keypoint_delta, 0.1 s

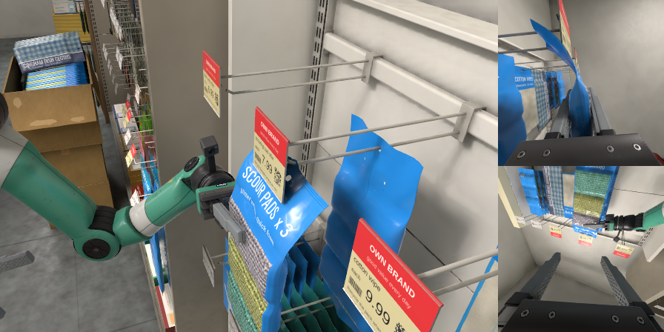R -302 431 366, 93 -36 4, -4 0 100, 80. L 14 362 405, 35 -27 -89, -93 -1 -36, 26. Base. Camera 1752, 2 54 84, 100 -3 0

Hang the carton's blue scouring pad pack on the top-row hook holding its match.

L494495498503500501495500498
